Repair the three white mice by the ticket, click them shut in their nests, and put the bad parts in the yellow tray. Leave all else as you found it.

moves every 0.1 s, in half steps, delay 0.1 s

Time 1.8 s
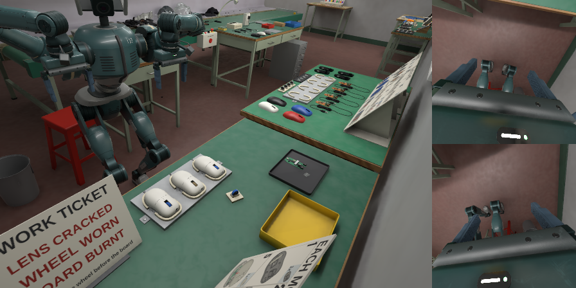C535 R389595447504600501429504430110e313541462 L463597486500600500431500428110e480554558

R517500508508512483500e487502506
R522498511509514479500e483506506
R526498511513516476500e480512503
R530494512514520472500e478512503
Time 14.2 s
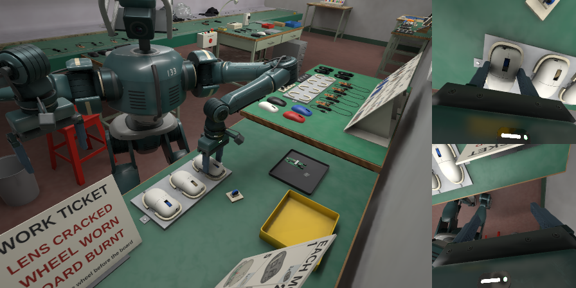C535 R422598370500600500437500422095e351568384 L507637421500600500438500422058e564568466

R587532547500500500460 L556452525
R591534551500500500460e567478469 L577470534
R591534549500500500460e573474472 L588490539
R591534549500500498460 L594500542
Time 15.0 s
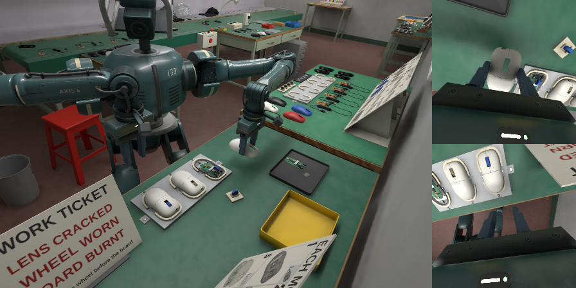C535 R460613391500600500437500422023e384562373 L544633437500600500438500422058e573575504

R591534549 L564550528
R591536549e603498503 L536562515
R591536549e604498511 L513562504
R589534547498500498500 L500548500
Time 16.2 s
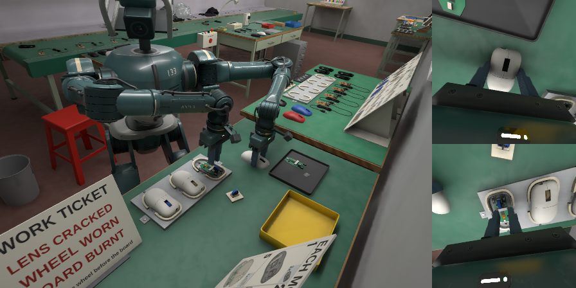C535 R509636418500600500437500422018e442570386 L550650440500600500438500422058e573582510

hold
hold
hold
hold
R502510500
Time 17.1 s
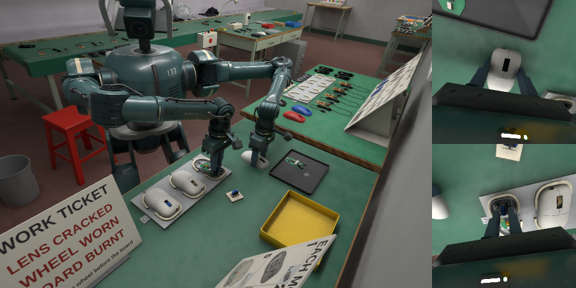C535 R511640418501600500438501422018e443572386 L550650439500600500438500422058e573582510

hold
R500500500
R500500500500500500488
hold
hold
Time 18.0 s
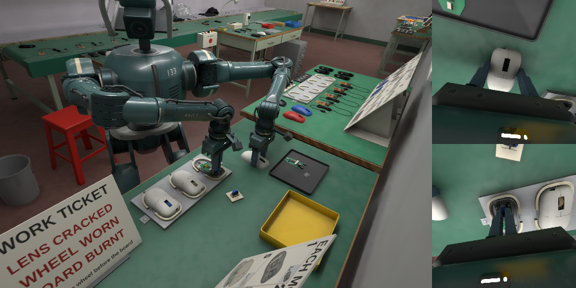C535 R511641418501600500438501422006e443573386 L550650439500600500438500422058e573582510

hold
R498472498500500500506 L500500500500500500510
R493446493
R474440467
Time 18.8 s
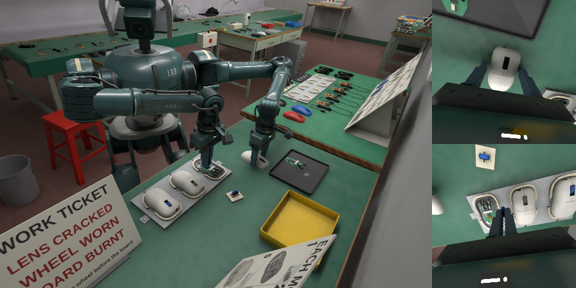C535 R498628402501600500438501422006e426566378 L550644439500600500438500422068e573581511

R428496415e419502468 L474420489
R428496415500500502500e420504474 L447442477
R431496418e423504480 L419474464
R442496429 L406492458
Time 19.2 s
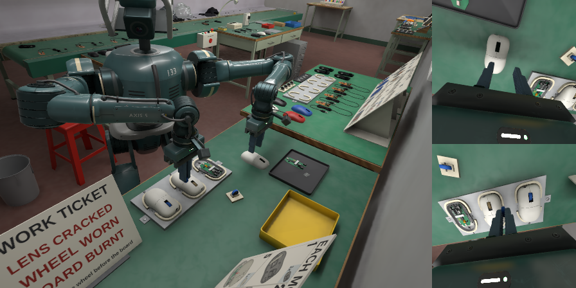C535 R482627383501600500438500422006e409567372 L537632434501600500438500422035e573575502

R454496443 L402500456e491462402
R476498469 L403502456e483464399
L403502456e474468396
L408506458e471478401
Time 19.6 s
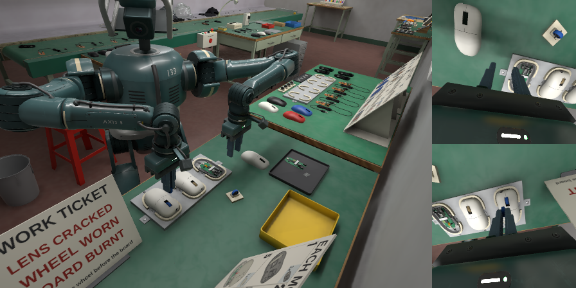C535 R477627377500600500438500421006e402568371 L519632426501600500438501422035e569567480

L416516463e468488409
R500500500 L442532475e475502435
L470542486
L491530495
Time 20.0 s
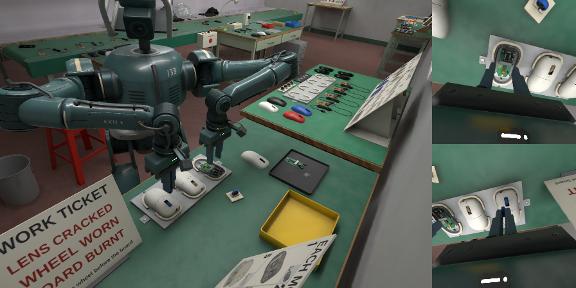C535 R477627377500600500438500422006e402568371 L506638420500600500438501422035e564567466

L500512498
hold
hold
L500514500
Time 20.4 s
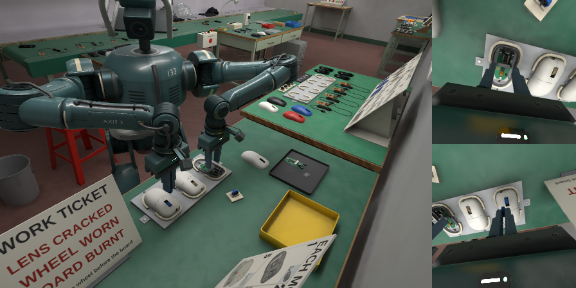C535 R477626377500600500438500422006e402568371 L506640420500600500438500422035e564568465

L500528502
L500528502500502502500
L500518500
hold
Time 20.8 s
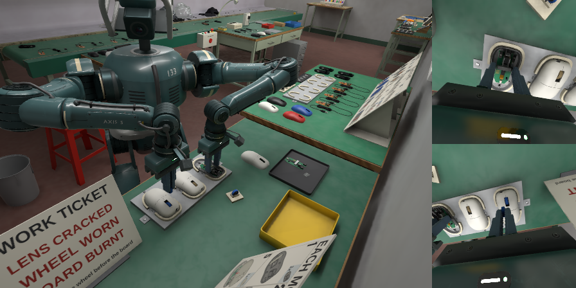C535 R477626377500600500438500422006e402568371 L506645420499600500437500422035e565570464

L500504500
L500502500500500500483
hold
hold
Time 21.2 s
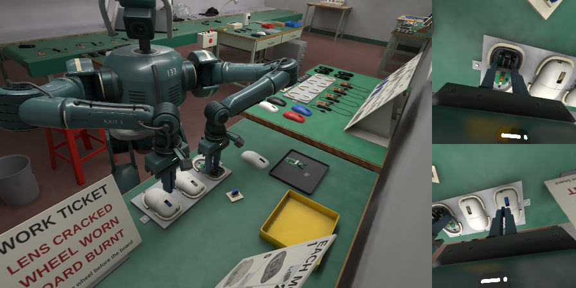C535 R477626377500600500438500422006e402568371 L506645420499600500437500422029e564571464

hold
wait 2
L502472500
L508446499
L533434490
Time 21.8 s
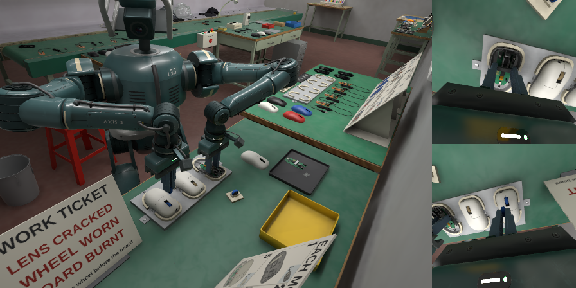C535 R477626377500600500438500421006e402568371 L507640420499600500437500422029e565568466

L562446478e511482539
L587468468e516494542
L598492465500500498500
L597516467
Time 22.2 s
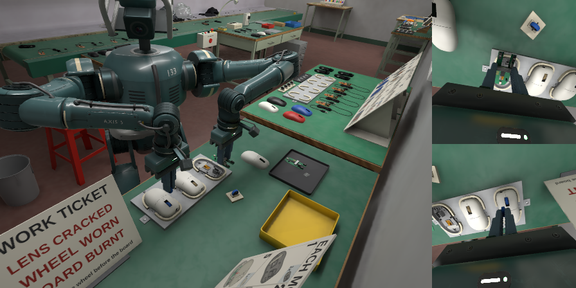C535 R477626377500600500438500421006e402567371 L523632414499600500437500422030e568567474

L587534470
L554556481
L523570491
L504558499
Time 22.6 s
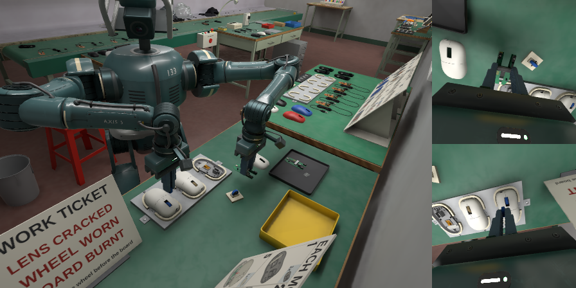C535 R477626377500600500438500422006e402567371 L535641410499600501437500422029e570574475

L500538500
L500524500
L500518500
L500510500
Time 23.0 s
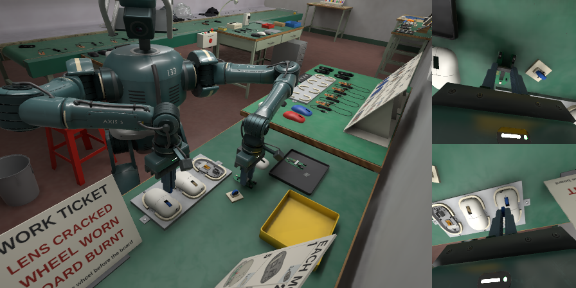C535 R477626377500600500438500422006e402567371 L535649410500600500437500422029e570576475

hold
hold
L500502500500498500510
L500502500500498500504
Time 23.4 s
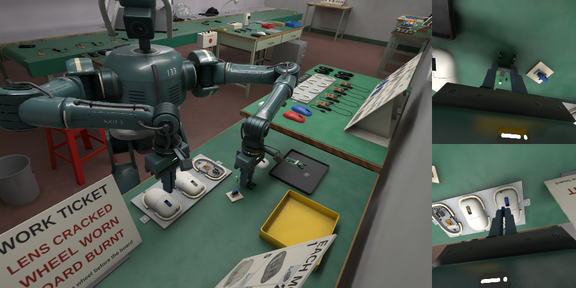C535 R477626377500600500438500422006e402567371 L535650410500600500438500422033e570577475

L500500500500500500500
hold
L498496500
L500476500e499482504
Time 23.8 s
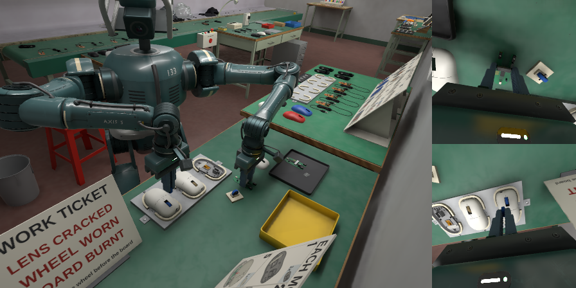C535 R477626377500600500438500422006e402567371 L535649410500600500437500422033e570577475

L498448500500500500480
L488424504
L475418509
L446442521
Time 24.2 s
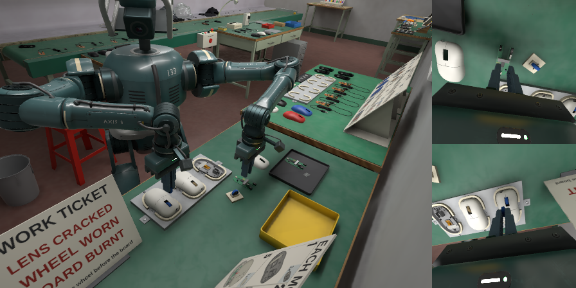C535 R477626377500600500438500421006e402567371 L532634411500600500438500422013e569570476

L420474533
L406494538e487478478
L404500537
L408510536
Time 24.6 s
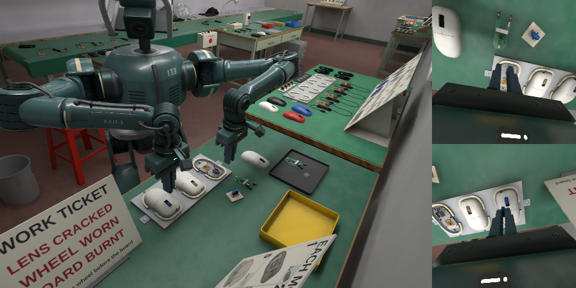C535 R477626377500600500438500422006e402567371 L512633419500600500437500422013e566566472

L418522533
L446536521
L473544512
L492532503
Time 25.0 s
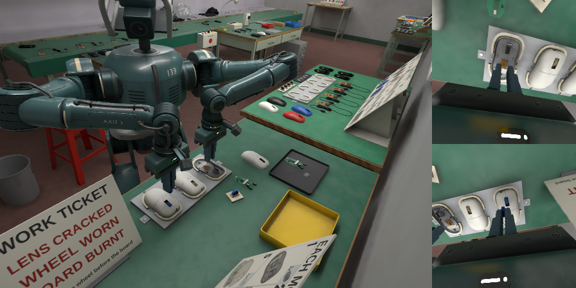C535 R477626377500600500438500422006e402567371 L503639423500600500437500422013e563567464

L498512500
hold
L500500500
L500502500
L500514500
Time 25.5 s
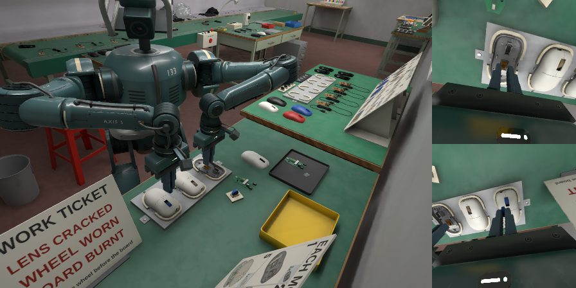C535 R477626377500600500438500421006e402567371 L502641423500600500437500422013e564568464

L500528500
L500528500e499506494
L500518500
L500508500
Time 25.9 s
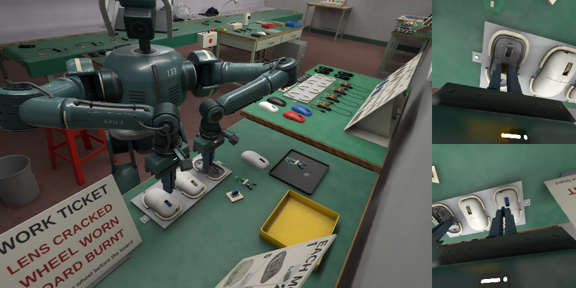C535 R477626377500600500438500422006e402568371 L502646423500600500437500422013e563569462

hold
hold
L500500500500500500493
hold
hold
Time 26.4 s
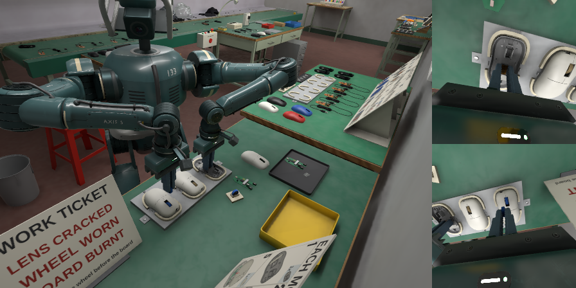C535 R477626377500600500438500422006e402568371 L502646423500600500437500422007e563570462

hold
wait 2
L500470500
L503442496
L521432477500494500500
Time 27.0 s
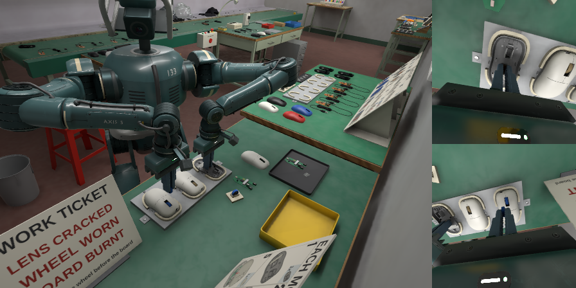C535 R477626377500600500438500422006e402568371 L502640423500600500437500422006e563567464

L543444456500488500500
L562466435500484500500
L575488424500482500500e502502502
L580500417500480500500e496506488
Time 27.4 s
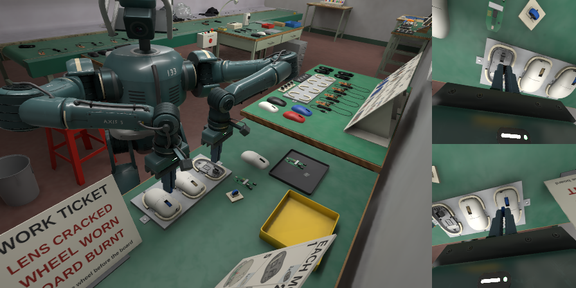C535 R477626377500600500438500422006e402567371 L512632413499600500445500417006e564566466

L580502417500478500500e493508481
L578502419500478500500
L580500417500480498500
L580500415500480498500
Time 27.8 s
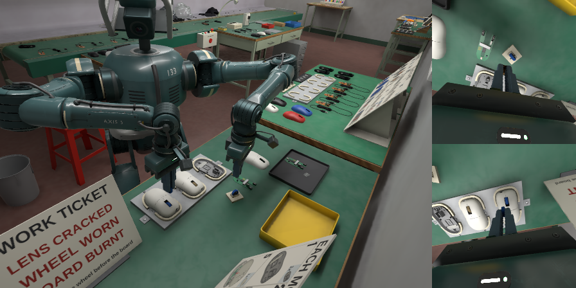C535 R477626377500600500438500422006e402567371 L529632395499600501458500409006e562568461

L580502415498478498500
L580502417498478498500
L578502419498480498500
L571502424500480498500
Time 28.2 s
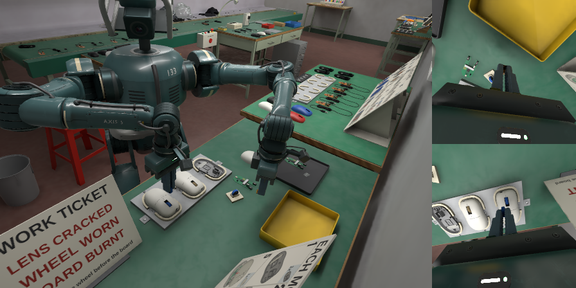C535 R477626377500600500438500422006e402567371 L546632378499600500473500404006e556572450

L562502431500480498500
L547514445498486498500
L532534464498494498500
L520538481
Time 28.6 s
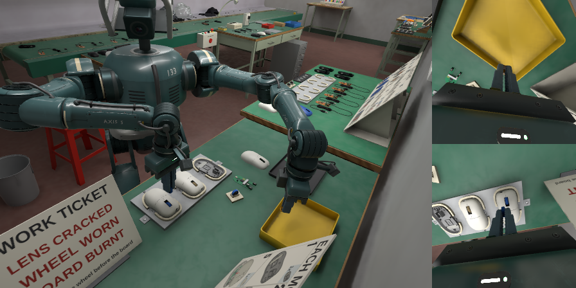C535 R477626377500600500438500422006e402567371 L558635364499600500485500401006e546578438

L507522491
hold
hold
L502500500500500498500
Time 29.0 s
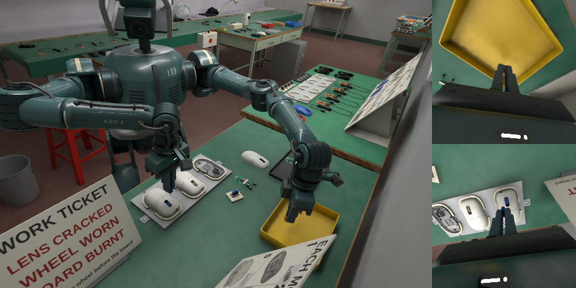C535 R477626377500600500438500421006e402567371 L559638363499600500484500401006e544580437

L500512500
L494532503
L492542503
L496538503
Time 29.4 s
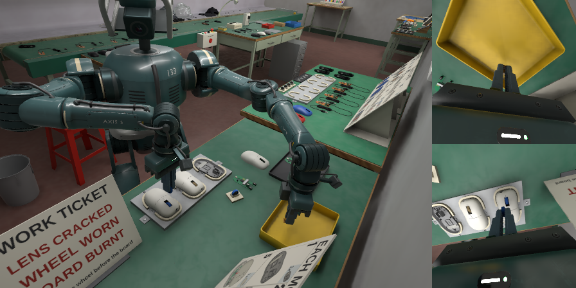C535 R477626377500600500438500422006e402567371 L558642364500600500485500401006e545582438

L500528500
L500522500
L500514500
hold
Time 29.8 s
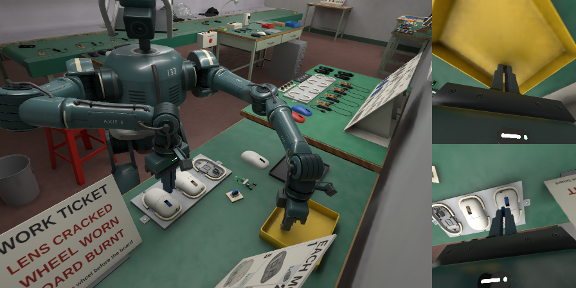C535 R477626377500600500438500422006e402567371 L558648364500600500484500401006e545585437

L500500500
hold
hold
L500500500500500500506
hold
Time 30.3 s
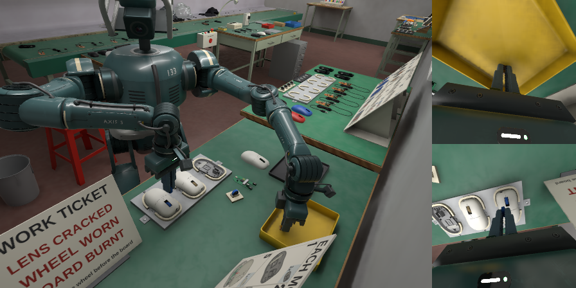C535 R477626377500600500438500422006e402567371 L558648364500600500484500401010e545585437

hold
hold
L500486500
L500460500
L505436507500498500500
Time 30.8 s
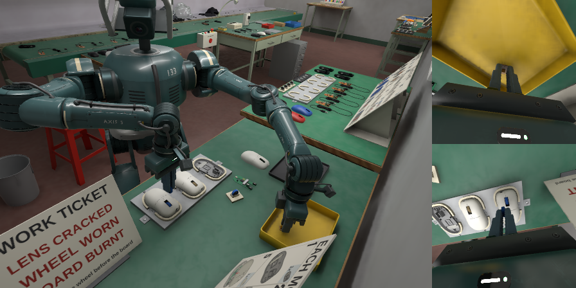C535 R477627377500600500438500422006e402567371 L558647364500600500484500401012e545583438

L513424519500496500500
L523436539500488500500e538454541
L534464558500476500500e552462560
L546490575500468502500e562478575
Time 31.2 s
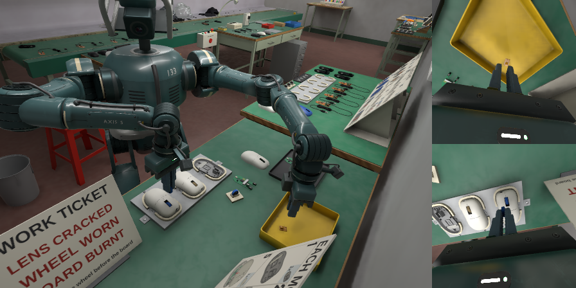C535 R477627377500600500438500421006e402568371 L562633369501600500491500400012e553574446

L552500586500466502500e564488584
L554500592500466500500e558490589
L554500592500466500500e548492587
L556500591502466502500e539496584
